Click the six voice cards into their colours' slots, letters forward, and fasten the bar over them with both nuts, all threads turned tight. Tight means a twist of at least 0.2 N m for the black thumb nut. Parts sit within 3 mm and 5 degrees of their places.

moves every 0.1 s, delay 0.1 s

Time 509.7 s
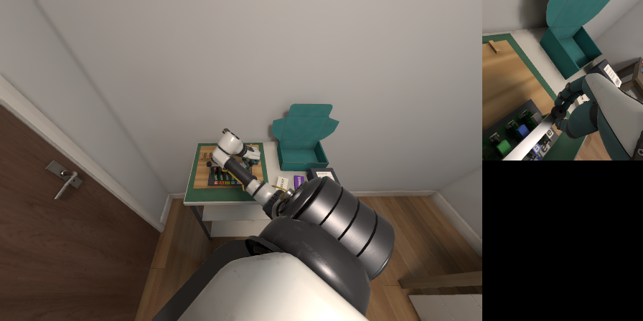C549 R506657381501600500590499543016t510532624i525562625m506563625r490543556l478542551e528624304 E453549

Rt518527489
hold
R500498499500497500500t510514496i498494498m499493497
R500498499500490500500t499500500i500499500m500499500
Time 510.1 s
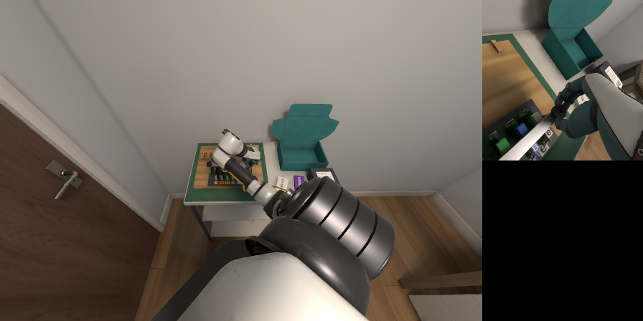C549 R506657381501600500589499545016t510531624i524562625m506563625r490543556l478542551e529624304 E453549

R500498499500487500500t500498500i500502500m500502500
R499498499500488501500t500497500i500504500m500504500
R499491499500491501500t502490500i500511500m500511500r500499502l500499501
R499478501500494500500t504478499i500523500m500521499r501497503l500500503
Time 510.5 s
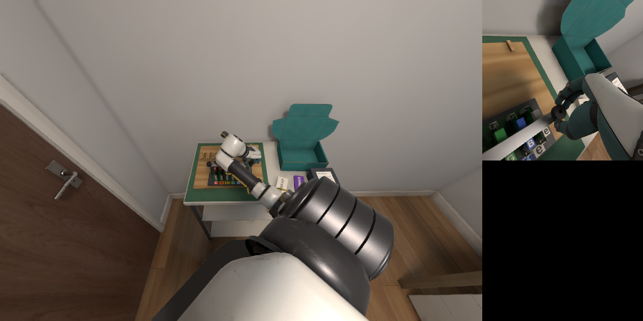C549 R506656381500600500580500560027t510526624i525568625m506569626r490542556l478541551e533624303 E453549

R495470505500493500500t504479500m500520500r500498506l500499503
R490469511500488500500i499512500r500499504l501498506
R487471515500484500500i499504500
R486473516500483500500t501499500m500501500r500500502l500500503
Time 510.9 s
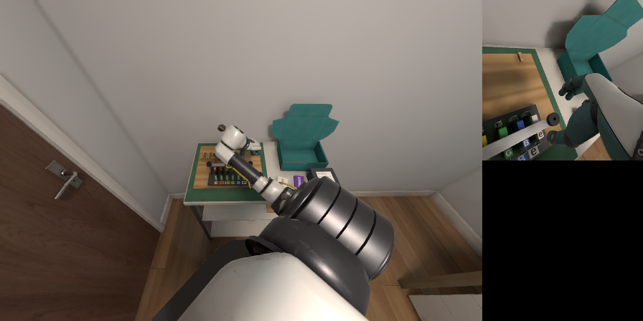C549 R502644385500600500569500572067t514506624i524587625m506588626r490540562l479539557e534621308 E453549

R487476516500485500500r500500502l500500502
R488479514500488500500r500500502
R491485510501493500500r500500502
R495492504501497500500r500500502
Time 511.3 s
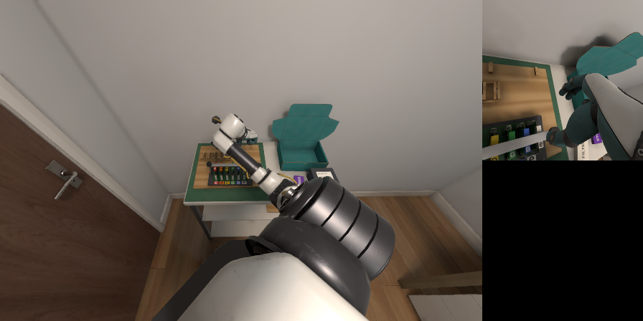C549 R498636391500600500556500583068t515506624i524588625m506588626r490540564l478539559e532619313 E453549

hold
Rr500500501
R500498498500500500500
hold
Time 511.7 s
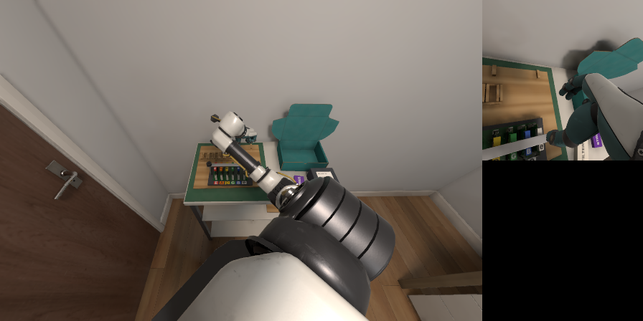C549 R497635391500600500555500583068t515506624i524588625m506588626r490540566l478539559e531619313 E453549

hold
hold
hold
hold
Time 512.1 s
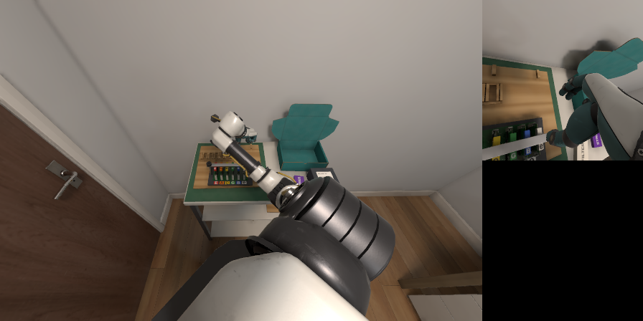C549 R497635391500600500555500583068t515506624i524588625m506588626r490540566l478539559e531619313 E453549

done
